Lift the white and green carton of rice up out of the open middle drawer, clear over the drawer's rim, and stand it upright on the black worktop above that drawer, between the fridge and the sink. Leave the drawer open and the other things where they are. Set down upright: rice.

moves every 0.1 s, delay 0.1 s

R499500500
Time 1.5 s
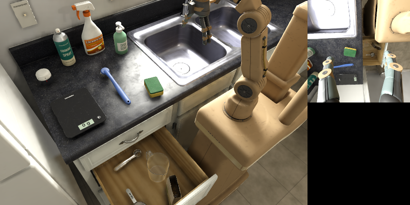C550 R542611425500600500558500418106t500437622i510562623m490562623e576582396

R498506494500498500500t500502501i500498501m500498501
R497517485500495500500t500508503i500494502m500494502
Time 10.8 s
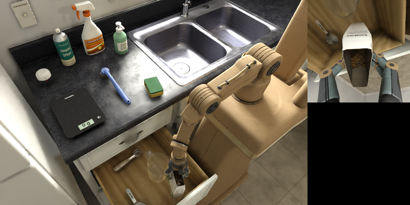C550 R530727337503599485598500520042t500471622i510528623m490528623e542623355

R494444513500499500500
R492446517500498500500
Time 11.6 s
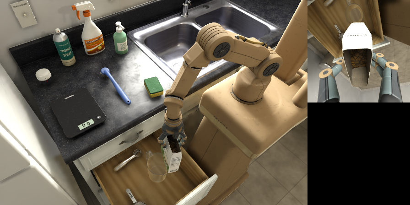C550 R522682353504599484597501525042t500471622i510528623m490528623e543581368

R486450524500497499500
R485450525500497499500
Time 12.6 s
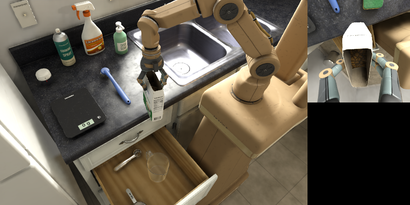C550 R502639387505599485594500534042t500471622i510528623m490528623e551567389

R473504548501499500500
R477514543
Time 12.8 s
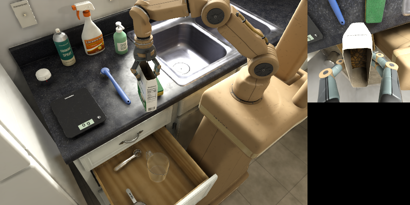C550 R496638398506599484594500535042t500471622i510528623m490528623e546573394

R485521529
R493524514
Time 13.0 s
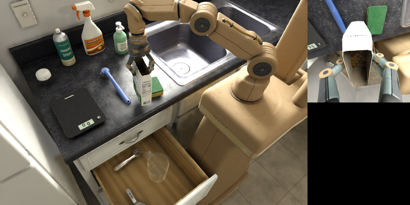C550 R492642406506599484594500535042t500471622i510528623m490528623e541583399

R497521505
R499515501
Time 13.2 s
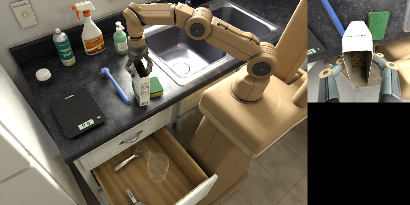C550 R491648408506599485594500535042t500471622i510528623m490528623e539588401

R500507500
hold
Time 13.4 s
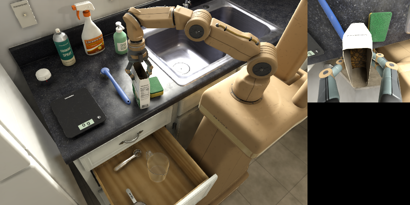C550 R491650408506599485594500535042t500471622i510528623m490528623e538590401

hold
hold
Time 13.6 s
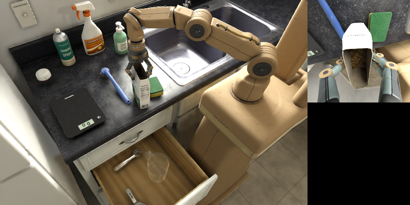C550 R491651408505599485594500535042t500471622i510528623m490528623e538589401

R500502500t500507499i500494499m500494499
Rt500501500i500499500m500499500
Rt500499500i500501500m500501500
R499501500t500499500i500502500m500502500
Rt500499500i500503500m500503500
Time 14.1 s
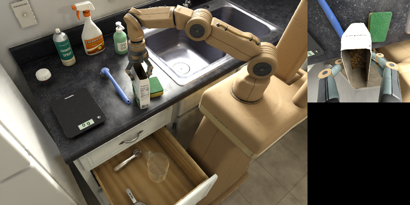C550 R491651408505599485594500535046t500468622i510528623m490528623e538589401

Rt500498500i500504500m500503500
Rt500496500i500505500m500505500
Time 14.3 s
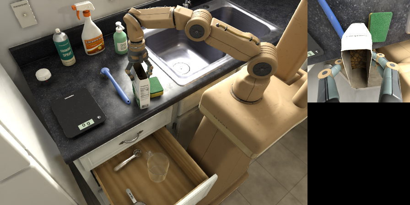C550 R491651408505599485594500535048t500468622i510530623m490530623e538589401

hold
Rt500498500
